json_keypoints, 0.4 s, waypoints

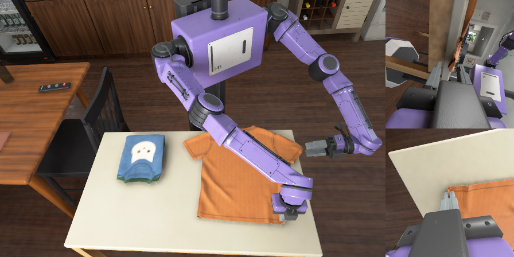R 669 -139 28, 0 0 -100, -50 -87 0, 2. L 503 140 4, -51 -83 -21, -11 -18 98, 40. Base. Camera 856 -489 894, -60 24 -76, 46 88 -9
{"right": {"points": [669.0, -138.9, 147.9, 675.1, -129.0, 27.9, 663.9, -148.3, 27.8]}, "left": {"points": [564.1, 240.2, 28.9, 499.8, 134.6, 33.1, 506.4, 145.5, -25.9]}, "base": [0.0, 0.0, 0.000]}

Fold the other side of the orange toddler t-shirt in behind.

{"right": {"points": [669.0, -139.1, 148.0, 674.6, -130.1, 28.1, 664.5, -147.6, 28.0]}, "left": {"points": [548.3, 219.9, 29.7, 484.4, 114.0, 33.9, 491.0, 124.9, -25.1]}}
